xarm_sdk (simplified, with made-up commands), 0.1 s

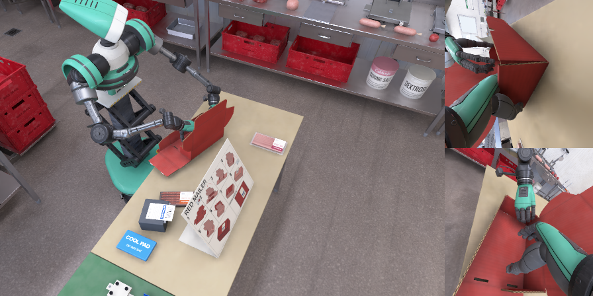R 546 -56 884, 1 2 -100, 37 93 3, 77, tips 15 5 126, 21 96 127, 4 96 125, -13 100 121, -28 98 105. L 617 110 825, 67 -12 -73, 19 98 1, 5, tips 11 -40 122, 20 -60 124, 4 -60 124, -12 -60 121, -28 -62 109. Base. Camera 1260 -935 2119, -32 56 -77, 86 51 1
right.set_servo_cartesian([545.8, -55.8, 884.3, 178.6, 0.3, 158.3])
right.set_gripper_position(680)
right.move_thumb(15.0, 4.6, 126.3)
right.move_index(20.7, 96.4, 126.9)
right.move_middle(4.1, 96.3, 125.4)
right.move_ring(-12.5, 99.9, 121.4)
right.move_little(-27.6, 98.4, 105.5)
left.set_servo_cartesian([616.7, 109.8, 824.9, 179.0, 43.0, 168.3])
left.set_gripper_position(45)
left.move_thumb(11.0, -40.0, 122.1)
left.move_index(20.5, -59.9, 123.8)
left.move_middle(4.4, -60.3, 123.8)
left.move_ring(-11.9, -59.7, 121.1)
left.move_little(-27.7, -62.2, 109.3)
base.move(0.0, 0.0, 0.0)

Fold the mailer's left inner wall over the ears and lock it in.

right.set_servo_cartesian([533.4, -69.9, 913.0, 179.9, -0.3, 157.3])
right.set_gripper_position(795)
right.move_thumb(14.9, -5.9, 124.6)
right.move_index(20.5, 99.7, 125.4)
right.move_middle(4.1, 98.9, 125.3)
right.move_ring(-12.6, 99.7, 121.5)
right.move_little(-28.2, 100.6, 104.8)
left.set_servo_cartesian([617.2, 108.5, 808.7, 179.0, 44.4, 167.3])
left.set_gripper_position(0)
left.move_thumb(16.7, -56.6, 115.4)
left.move_index(20.4, -53.9, 121.4)
left.move_middle(4.5, -58.0, 122.7)
left.move_ring(-11.8, -58.4, 120.8)
left.move_little(-27.7, -62.1, 109.3)
base.move(0.0, -0.1, 0.0)
